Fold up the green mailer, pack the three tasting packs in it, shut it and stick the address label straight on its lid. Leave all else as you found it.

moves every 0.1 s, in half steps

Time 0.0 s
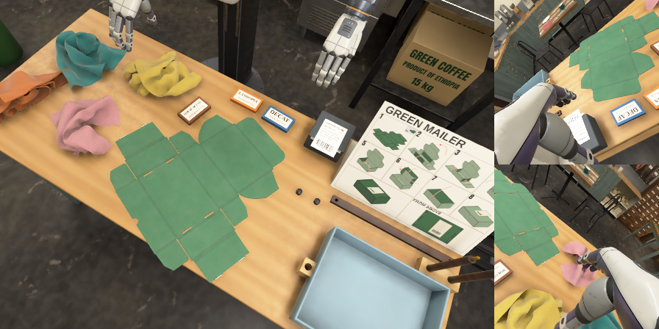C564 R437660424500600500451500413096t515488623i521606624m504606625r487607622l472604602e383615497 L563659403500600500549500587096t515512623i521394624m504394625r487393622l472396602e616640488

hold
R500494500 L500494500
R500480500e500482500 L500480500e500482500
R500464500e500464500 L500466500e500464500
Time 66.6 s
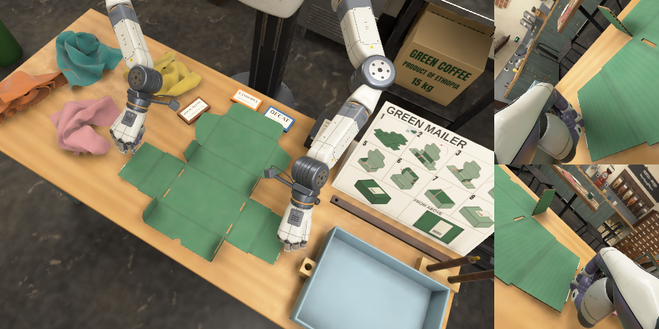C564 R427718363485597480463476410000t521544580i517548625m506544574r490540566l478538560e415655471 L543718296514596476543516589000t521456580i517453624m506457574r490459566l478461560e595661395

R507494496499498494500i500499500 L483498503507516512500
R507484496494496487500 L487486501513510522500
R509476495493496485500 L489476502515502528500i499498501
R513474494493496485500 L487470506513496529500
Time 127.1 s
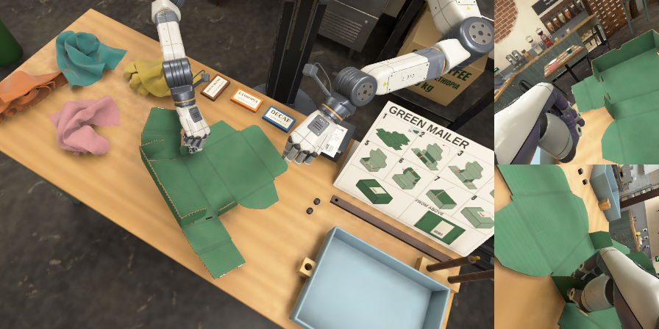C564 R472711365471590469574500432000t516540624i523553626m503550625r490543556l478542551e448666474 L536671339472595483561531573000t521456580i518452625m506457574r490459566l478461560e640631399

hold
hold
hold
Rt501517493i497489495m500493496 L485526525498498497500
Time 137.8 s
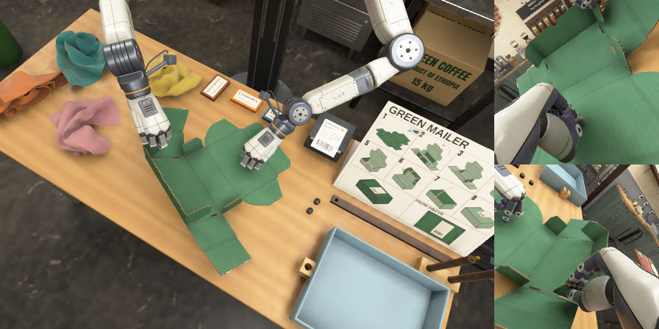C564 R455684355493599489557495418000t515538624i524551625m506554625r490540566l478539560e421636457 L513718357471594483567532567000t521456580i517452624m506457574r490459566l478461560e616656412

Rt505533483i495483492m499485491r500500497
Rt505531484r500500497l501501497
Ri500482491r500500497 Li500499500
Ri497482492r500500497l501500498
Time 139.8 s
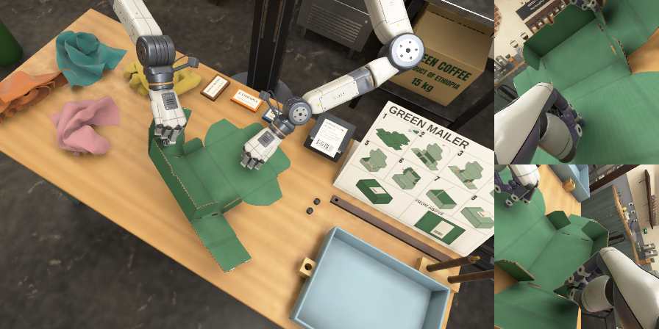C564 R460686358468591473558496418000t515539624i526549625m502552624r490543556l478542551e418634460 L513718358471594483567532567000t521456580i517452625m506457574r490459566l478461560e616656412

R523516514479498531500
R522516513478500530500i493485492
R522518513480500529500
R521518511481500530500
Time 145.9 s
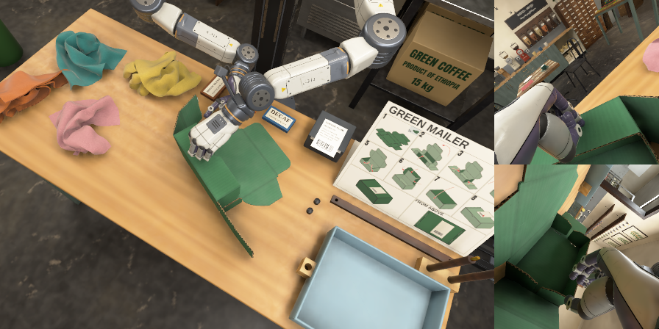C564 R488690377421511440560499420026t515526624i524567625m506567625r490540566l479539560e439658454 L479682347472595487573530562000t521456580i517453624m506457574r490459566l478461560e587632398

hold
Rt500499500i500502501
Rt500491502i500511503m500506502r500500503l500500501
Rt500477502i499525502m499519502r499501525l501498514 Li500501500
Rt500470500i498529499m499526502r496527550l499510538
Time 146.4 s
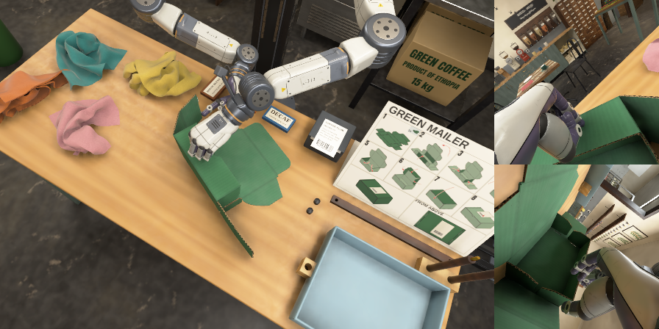C564 R488690376421511440560499420056t515511627i523585628m506580627r490539582l479536569e439658454 L479682347472595487573530562000t521456580i517453624m506457574r490459566l478461560e587632398

Rt500471497i497526497m498527500r496553550l494542546
Rm498521498r498563527l492564527
Ri499507498m499513497r501536506
Rm500506498r501516498l500522495 Li500499500
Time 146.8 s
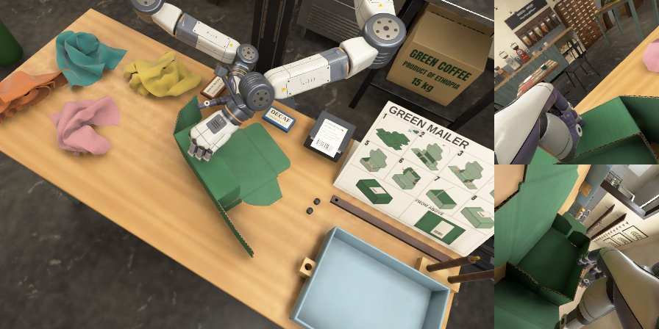C564 R488690376421511440560499420096t515489623i521605624m504605625r487600622l472598606e439658454 L479682347472595487573530562000t521456580i517453624m506457574r490459566l478461560e587632398

Rr500507499l500509495
Rr500506499
Rl499504498 Li499500500
Rl500502499
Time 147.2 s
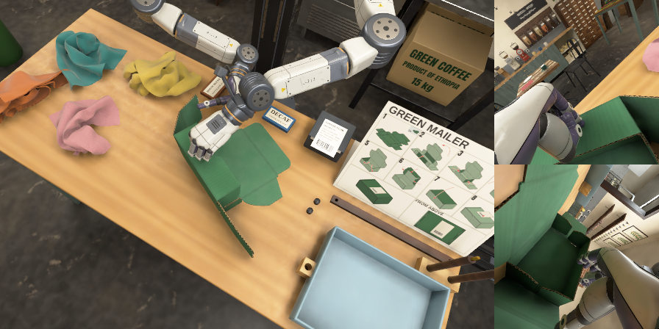C564 R488690376421511440560499420096t515488623i521606624m504606625r487607621l472604602e439658454 L479682347472595487573530562000t521456580i517454624m506457574r490459566l478461560e587632398

Li499498501
hold
hold
hold
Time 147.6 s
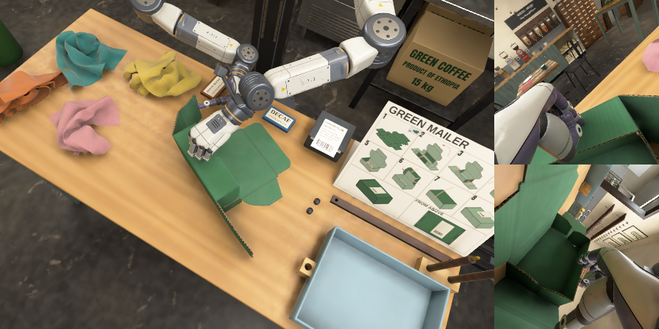C564 R488690377421511440560499420096t515488623i521606624m504606625r487607621l472605602e439658454 L479682347472595487573530562000t521456580i517450625m506457574r490459566l478461560e587632398

hold
hold
Li500502499
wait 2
Li500503499
Li500504499
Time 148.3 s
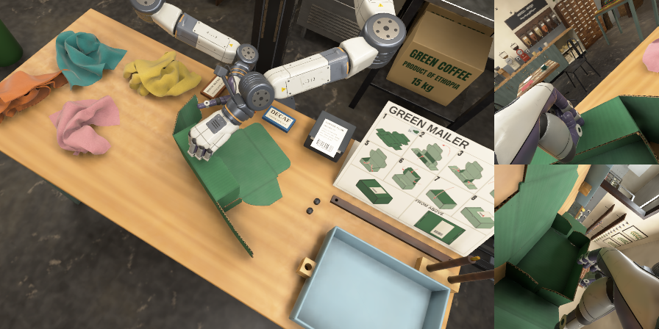C564 R488690376421511440560499420096t515488623i521606624m504606625r487607621l472605602e439658454 L479682347472595487573530562000t521456580i517451625m506457574r490459566l478461560e587632398

hold
hold
Li500502499
hold
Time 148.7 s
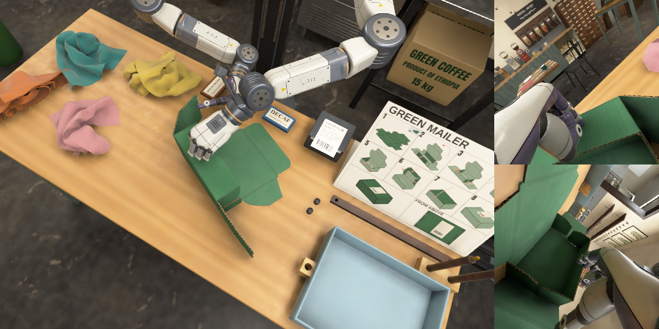C564 R488690376421511440560499420096t515488623i521606624m504606625r487607621l472605602e439658454 L479682347472595487573530562000t521456580i517453624m506457574r490459566l478461560e587632398

hold
hold
R518500538507488496500t500515501i500485501m500489500r500489500l500492504
R533498578515476491500t500516501i500483501m500487500r500487500l500491505e462494518
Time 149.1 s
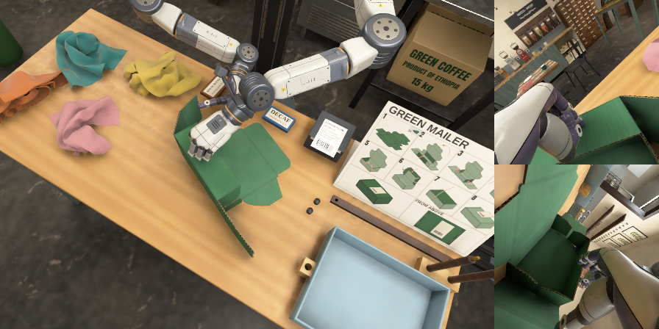C564 R489690379423512438563500422096t515491624i521602625m504604625r488604621l472603603e437658455 L479682347472595488573530562000t521456580i518455624m506457574r490459566l478461560e587632398

R525496595518470487500t500514500i500486500m500488500r500488500e442484528
R501492586518472487500t500510500i500494500m500488500r500488500l501495502
R471492576520472486500i500494500m500490500r500494500l501491503
R450490568521470488500t500507500m500499500r500493500l500490502
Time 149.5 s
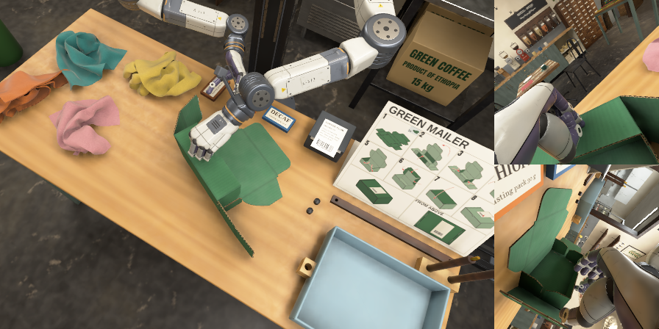C564 R491690397439528426578503437063t515508624i521586625m504587625r488588621l473593608e423653463 L479682347472595488573530562000t521456580i518455624m506457574r490459566l478461560e587632398

R425490557521470488500t501514499i500491500m500499500r500496500e385428595 Li500499501
R407490547520470486500t500503500i500498500m500498500e387412618
R395492531520472486500t500497500i500501500m500496500e398410637 Li499498501
R388496519520474486500e422416641
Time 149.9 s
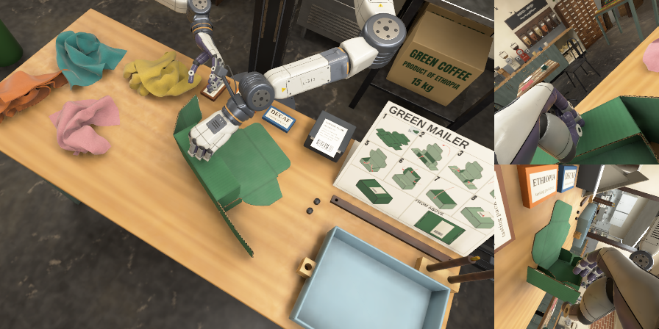C564 R474688407460544420590502456054t515514624i521582625m504585625r488584621l472585609e400637487 L479682347472595487573530562000t521456580i517452625m506457574r490459566l478461560e587632398

R387500503521474488500 Li500499500
R392508488521472488500
R409518469521472485500
R436528452521474485500 Li499498501
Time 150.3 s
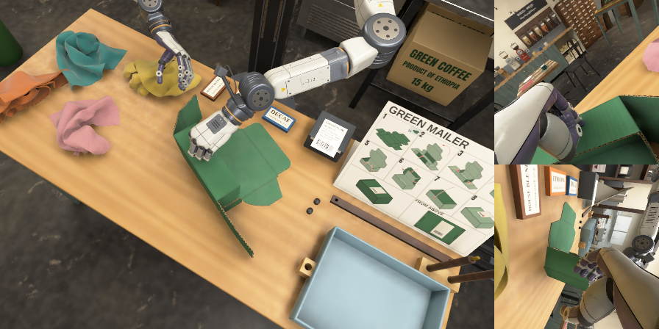C564 R456690407478556420596499473058t515511624i521583625m504584625r488584621l472585609e393624506 L479682347472595487573530562000t521456580i517453624m506457574r490459566l478461560e587632398

R482540436521476488500
R520546432519478489500
R526534454512486493500
hold
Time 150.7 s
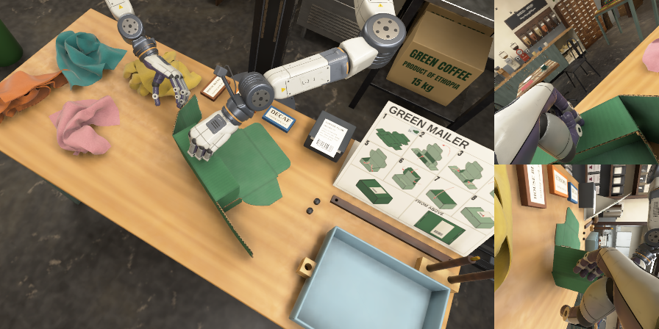C564 R455699395497568427599492489058t515511624i521583625m504584625r488584621l472585609e397622490 L479682347472595488573530562000t521456580i517451625m506457574r490459566l478461560e587632398

R502500499
Li500500499
R503500498
R521500496 L504514500
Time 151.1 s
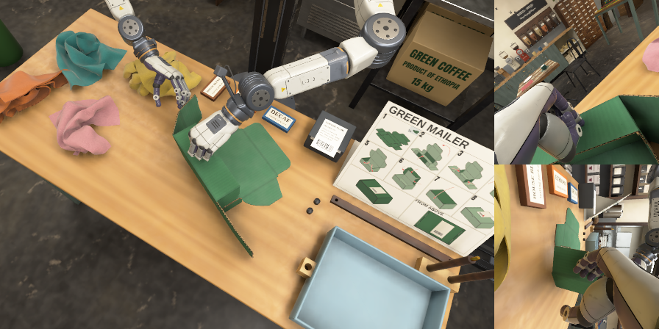C564 R455699395497568427599492489058t515511624i521583625m504584625r488584621l472585609e397622490 L479682347472595487573530562000t521456580i517453624m506457574r490459566l478461560e587632398

R539500495
R549500492 L505514501
R551500488 L505514501
R552500482499500498500
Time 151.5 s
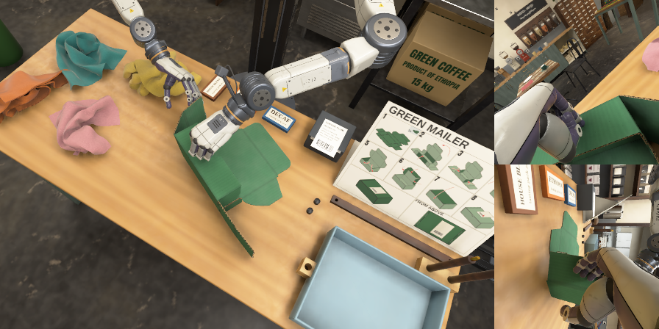C564 R463698394497568427599493489058t515511624i521583625m504584625r488584621l472585609e399623485 L480682347472595487573530562000t521456580i517453624m506457574r490459566l478461560e587632398

R549500477
R545500470l501500500 Li499497501
R543502467498500501500
R541502464
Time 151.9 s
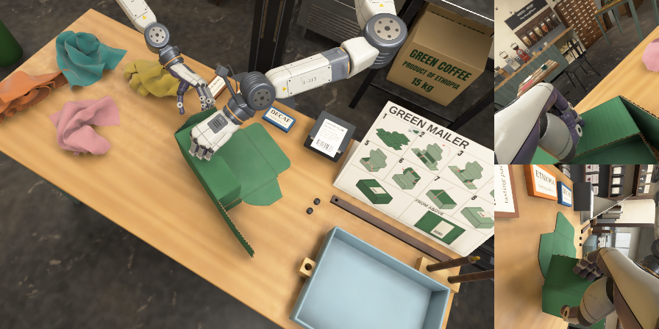C564 R474698388497568426599492489058t515511624i521583625m504584625r488584621l473585609e404625476 L480682347472595487573530562000t521456580i517452624m506457574r490459566l478461560e588632398

R537502461l500500501
R531504455497500499500l500501501
R525506452 Li500498500
R518506449496500500500
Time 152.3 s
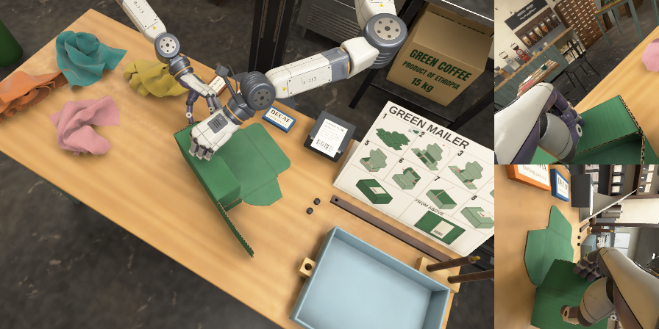C564 R481699379497567425599492489058t515511624i521583625m504584625r488583621l473586610e409627468 L480682347472595487573530562000t521456580i517451625m506457574r490459566l478461560e587632398

R515506447494502501500t500499500r500502500l500500499 Li499498500
R505512450492504502500l499501499 Li499496501
R496512455491506501500t500497500i500503500m500503500r499504501l499503499
R490510471494510501500t500497500r499504501l500501500 Li499495501
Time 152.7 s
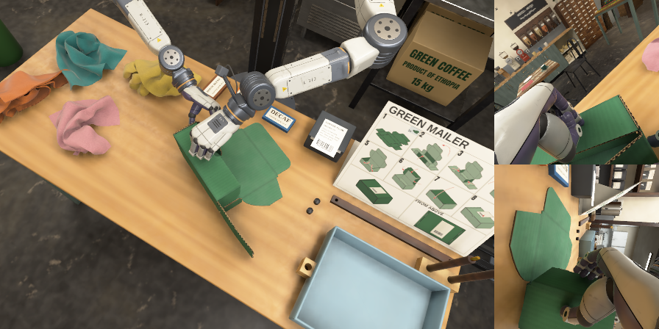C564 R483700369495563422599492488060t516509624i521584625m504584625r488586621l472587609e414633464 L480682347472595487573530562000t521456580i517450625m506457574r490459566l478461560e587632398

R489508481497516502500t499495500i500505500m500505500r499505500l500504500
R487506487497520502500t499496500
R489508490497520502500t499496500r499502500
R491504494498512501500t500499500 L501514502502500499500
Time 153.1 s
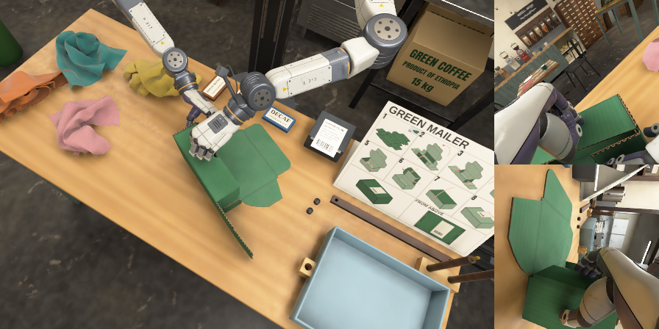C564 R480701366485560422597493476070t515504624i521588625m504589625r487592621l472591609e414637464 L480682347472595487573530562000t521456580i517449625m506457574r490459566l478461560e588632398

hold
Rt500501500r500498500 Li499499500
Rr500497500
R499502498
Rr500497500 L500508500i500499500
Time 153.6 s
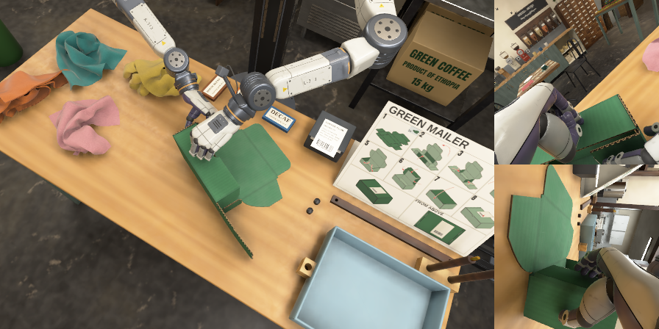C564 R480701366483560422596493474070t515504624i521589625m504589625r487592621l472591609e414638464 L480682347472595487573530562000t521456580i517449625m506457574r490459566l478461560e588632398

Rr500496500 L500504500
hold
Rr500496501 Li500499500
hold
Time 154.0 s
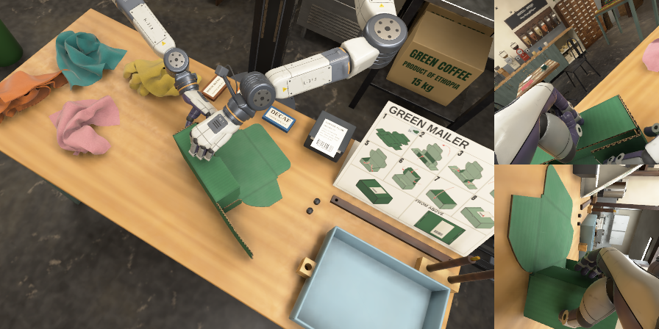C564 R480701366483560422596493474070t515504624i521589625m504589625r487591621l472591609e414638464 L480682347472595488573529562000t521456580i517449625m506457574r490459566l478461560e588632398

Rr501496501
hold
hold
Rr500496500
Rt500502500i500498500m500499500r500498500l500499500 Li499498500
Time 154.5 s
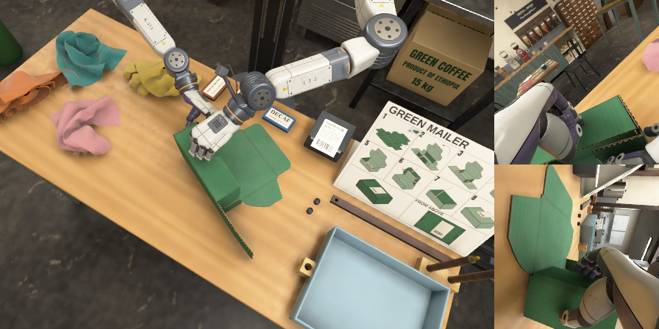C564 R480701366483560422596493474069t515504624i521589625m504589625r488589622l472591609e414638464 L480682347472595488573529562000t521456580i517450625m506457574r490459566l478461560e588632398

R496504498498506501500t500505500i500497500r500500499l500498501 L501506502
R495506496498516504500t500509500i500495500m500498500l500497501
R494506494496522505500t500508500i500495500m500497500l500496500
R496506493496522505500t500507500i500495500m500496500l500495500e510514494
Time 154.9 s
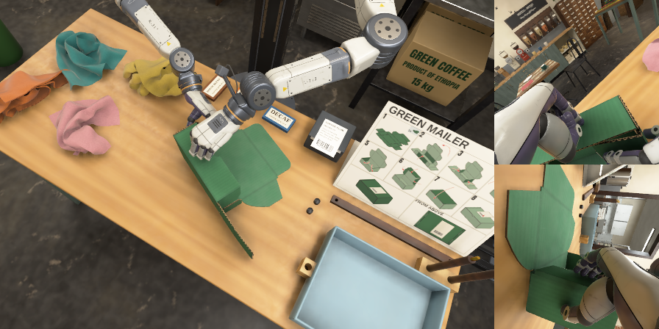C564 R478702366473558423593495464057t515513624i521583625m504586625r488590621l472587609e415640465 L480682347472595488573529562000t521456580i517450625m506457574r490459566l478461560e588632398

R494508494496522505500t500506500i500495500m500495500r500498501l501500500
R494508494496522505500t500505500i500496500l500499500
R494508494496522505500t500504500i500496500m500495500 Li499497500
R493506492496522505500t500504500i500497500m500494500l499500500
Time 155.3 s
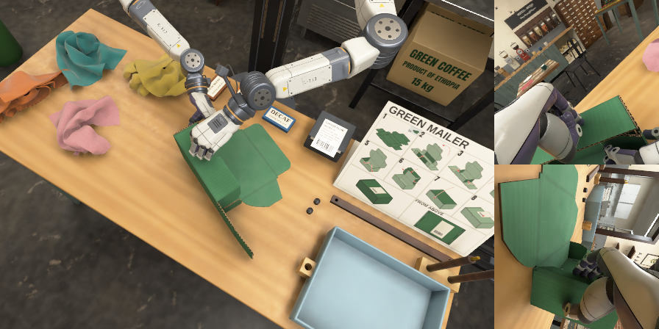C564 R477703365459554426586497450048t515518624i521578625m504583625r488588622l472586609e418644463 L480682347472595488573529562000t521456580i517450625m506457574r490459566l478461560e588632398

R493508492496522505500i500497500l500499500
R493508492497522507500t500504500i500497500m500495500l500499500
R493508492497522507500t500505499i500496500l501500500
R496506493496522505500m500496500l501500500
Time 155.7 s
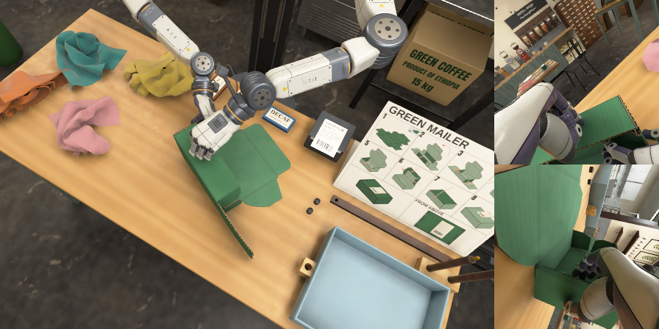C564 R475704364446551433577498437039t515522624i521574625m504578625r488588622l473586609e422648461 L480682347472595488573529562000t521456580i517450625m506457574r490459566l478461560e588632398

R493508492496522505500t500504500i500497500m500496500
R493508492496522505500t500504500i500497500
R493508492496520505500t501506499i500496499m500497499l499500500 L500506500
R495506496496516505500t501507498i500495499m500496499
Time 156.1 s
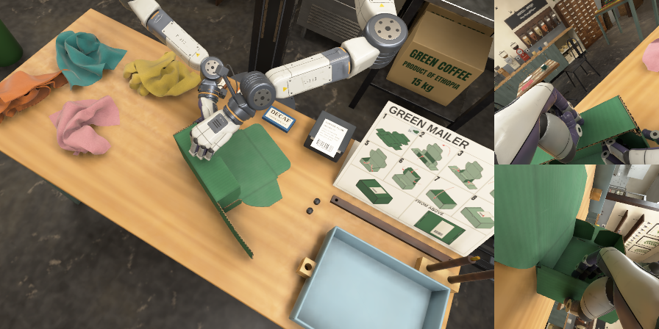C564 R474705363435547440567499426033t515525624i521571625m504574625r488588622l473585609e427652458 L480682347472595488573529562000t521456580i517450625m506457574r490459566l478461560e588632398

R493504497498514504500t501508498i500495499r500499500e517504490
R493504500499512503500t501508499m500497500
R495504499499512503500t501508499i500496500m500497500
R495506499499514503500t501508499i500495500m500497500r500499500
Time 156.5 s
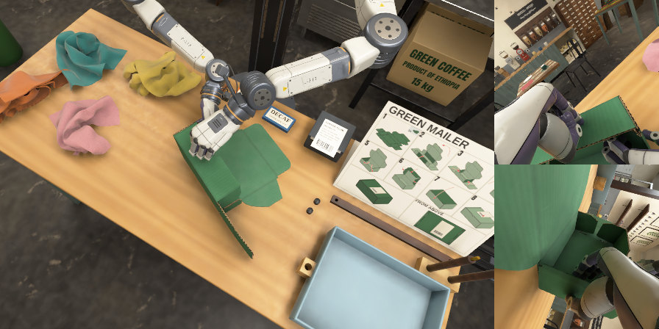C564 R473705364429544446560499420025t515530623i521568625m504571625r488588622l472585609e430653457 L480681347472595488573529562000t521456580i517450625m506457574r490459566l478461560e588632398

R492504498499516503500t501509498i500493499m500496499r500498500l500499500
R492504498501516502500t502510497i500492498m500495499
R492504498503516501500t502510497i500491498m500494499r500498500 Li499497500
R493504500503516501500t502511497r500498500
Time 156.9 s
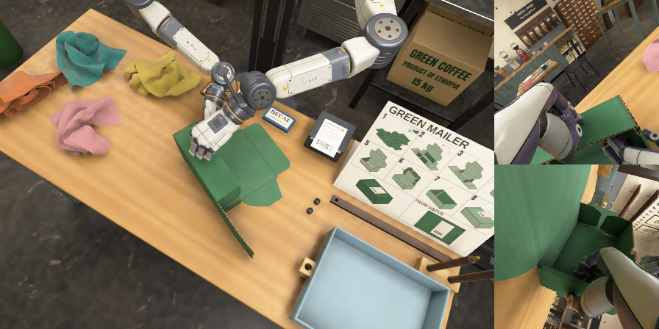C564 R471705364423544455551500414019t515533622i521565624m504569624r488585622l472584609e434655455 L480681347472595488573529562000t521456580i517449625m506457574r490459566l478461560e588632398

R494504501501512502500t502511497i499491498m500495499r500498500l500499500
Rt502512497i499490498m500494499r500497499
Rt502512496i500489497m500493498
Rt502513496i500488497m500493498r500497500l500499500
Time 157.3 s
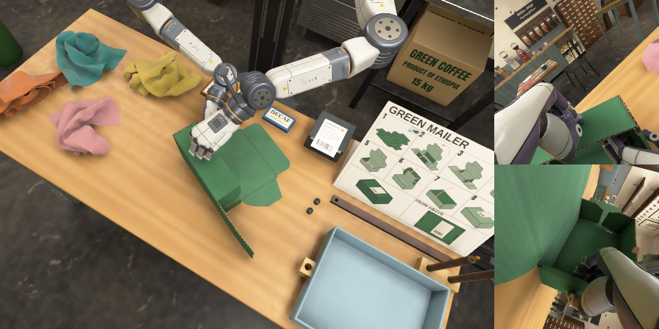C564 R471705364421544458547501412016t515535622i521565625m504567625r488582621l472583609e436656454 L480681347472595488573529562000t521456580i517449625m506457574r490459566l478461560e588632398

Rt502515495i500487496m500492497r500497500
Rr500497500
Rt502517494i499487496m500492497r500496500l500499500
Rt502517494i499486496
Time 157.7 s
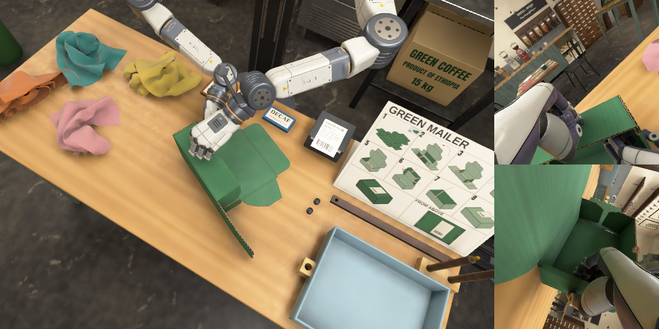C564 R471705364421544458547501412015t515536622i521564625m504567624r488579621l473582609e436656454 L480681347472595488573529562000t521456580i517449625m506457574r490459566l478461560e588632398

Rt503518493i499486495m501491497r500496500
Rt503519493i500485495r500496500l500499500
Rt503520492i500484494m501491497r500496500
Ri500485495r500496500l500499500
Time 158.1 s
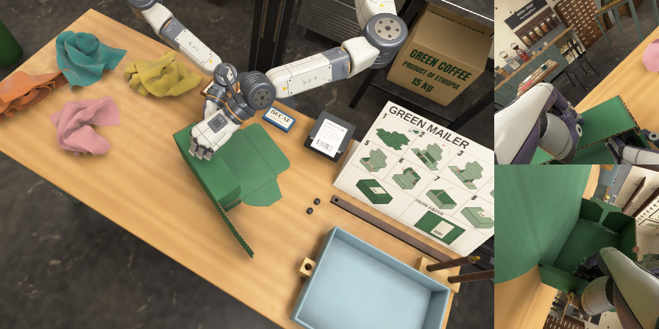C564 R471705364420544458547501412013t515537622i521563625m505565624r488573621l473581609e436656454 L480681347472595488573529562000t521456580i517449625m506457574r490459566l478461560e588632398

R496504498502498499500t501510497i499493498m500496499r500499500
R493504497500494500500t500499500i499500500m500501500r500503500l500501500
R492504498500492500500t500498500i500502500m500502500
R491504496500490500500i500501500r500499500l500498500
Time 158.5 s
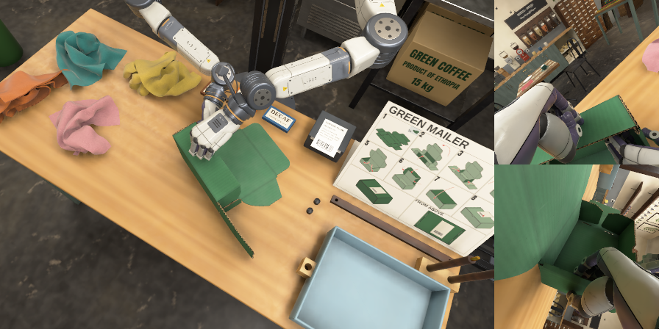C564 R470706364422544455551500414018t515534622i521566625m505568625r488575621l473582609e434655455 L480681347472595488573529562000t521456580i517449625m506457574r490459566l478461560e588632398

R490504495500490500500r500495500l500495500
R489502497498490501500r500494500l500492500
R492500498498492501500r500496500l500491500 Li499498500
R495500499500496500500
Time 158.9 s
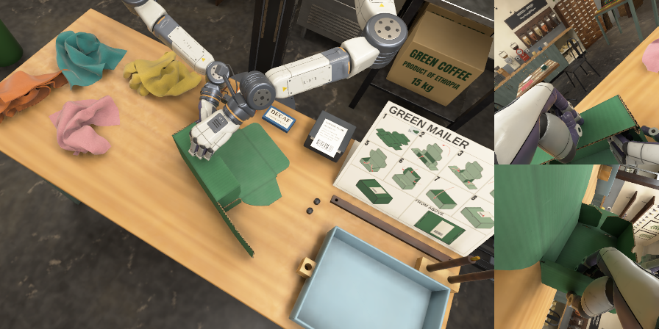C564 R469706364425543450556500417018t515534622i520566625m505568625r488569621l473573609e431655457 L480681347472595488573529562000t521456580i517449625m506457574r490459566l478461560e588632398

Ri500498499
Rt500496501i501500500m499501500
Rt500498502i500501500r499495500l500495500
Ri500502501r499498500
Rm500501500r500501500l500495500 Li500498500
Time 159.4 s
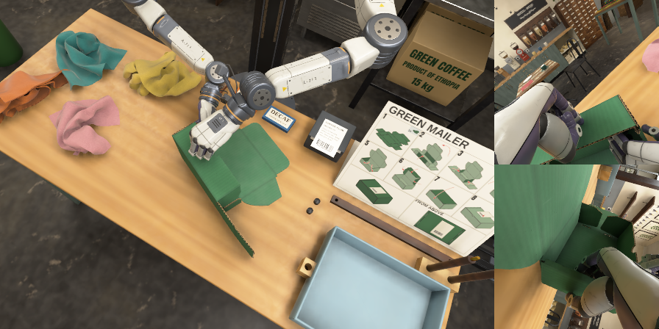C564 R469706364425543450556500417022t515531624i521567625m504569625r487568622l473568609e431655457 L480681347472595488573529562000t521456580i517449625m506457574r490459566l478461560e587632398

Rt500503500r500501500
Rt500504500m500501501l500500499
Rl500500499
Rt500503500
Rt500499500i500498500m500499500l500500501
R499502498t501513496i500491498m500496499r500497499 Li499499500
Rt503525489i500484495m500492497r500496499l500499500
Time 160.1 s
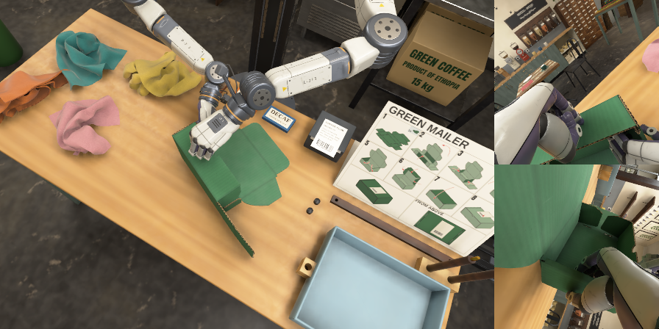C564 R469706363425543450556500417019t515535624i521568626m504570626r487570622l473568609e431655457 L480681347472595488573529562000t521456580i517449625m506457574r490459566l478461560e587632398

Rt504532484i499481493m501491496r501495499l500497499
Rt504529485i499483494r501495499
Rt503526487i499483494m500493498
Rr500496499 Li499497500
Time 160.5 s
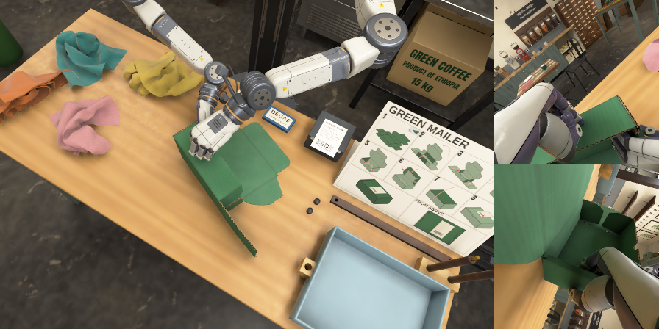C564 R468706364425543450556500417008t516542622i520564625m504565623r488566621l473565609e431655457 L480681347472595488573529562000t521456580i517451625m506457574r490459566l478461560e588632398

hold
hold
Rm501495498 L501482502i499496501
L507462503500502500500
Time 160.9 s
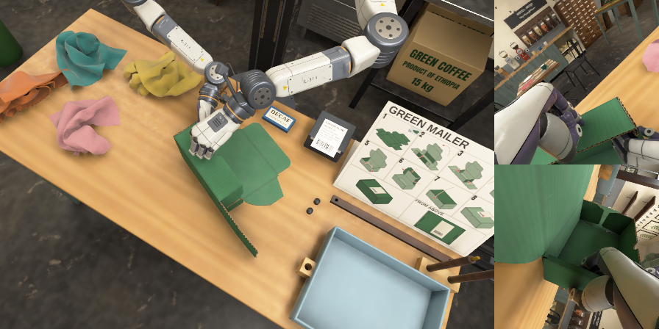C564 R468706363425543450556500417006t515542622i520563624m504564624r488565621l473565609e431655457 L480681347472595488573529562000t521456580i517451625m506457574r490459566l478461560e588631398

L532456506499516498500i500499500
L562468514501530497500i500501500
L578476516499538498500i500501500
L580482517499540498500
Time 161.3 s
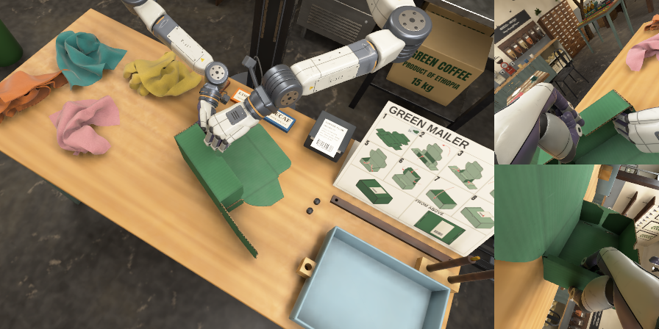C564 R469706363425543450556500417006t516543622i520563625m504565624r488565621l473565609e431655457 L491673350472596492583528548000t521456580i517452625m506457574r490459566l478461560e599627399

Ri500483494m500494498r500496499 L579486515499540498500
L578490516501540497500
L579496518501542497500
L580498517499542498500
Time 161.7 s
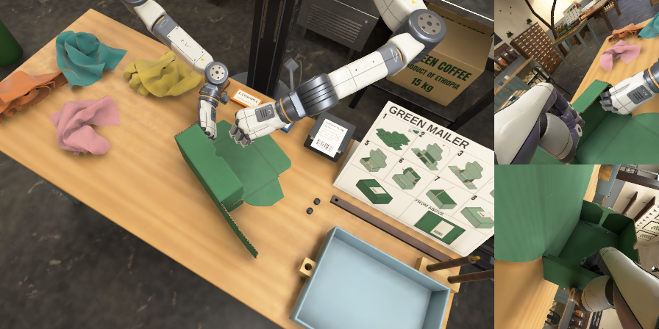C564 R469706363425543450556500417006t516543622i521563625m504564624r487565621l473565609e431655457 L507671353473596499594527523000t521456580i517452624m506457574r490459566l478461560e611631402

R500500500 L585502517499540498500
L588502517499540498500e535510516
Re498494497 L587502520499540498500e533502515
L581500519499538498500e526500512
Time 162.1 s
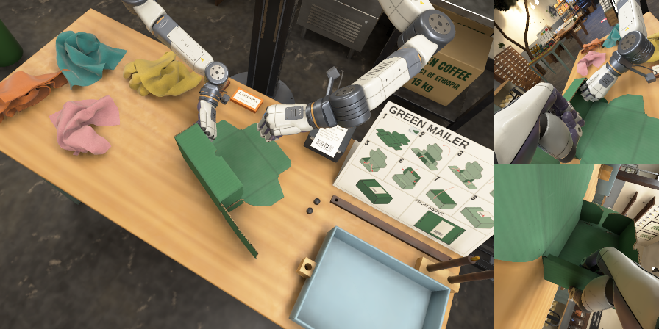C564 R469706363425543450556500417006t516543622i521563625m504564624r487564621l473565609e431654457 L527671357474597506596526491000t521456580i517452624m506457574r490459566l478461560e619633406

L554498512500524500500
Rt502523489r501495499 L521500504500510500500
hold
hold
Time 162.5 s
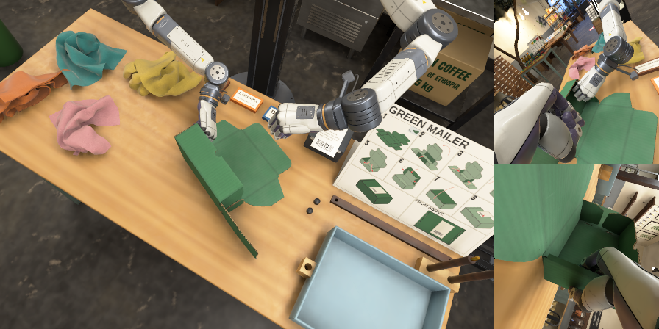C564 R469706363425543450556500417006t516543622i521563625m504564624r488564621l473565609e431654456 L532671358475596507595526484000t521456580i517452624m506457574r490459566l478461560e621633407

hold
Lt500500508i499491502m500500504r500501501
Lt498507527i499476504m499498520r499502513l501502505
Lt496530542i500457503m498477542r498490539l500499526
Lt495553533i502451498m498445544r497453553l497475546
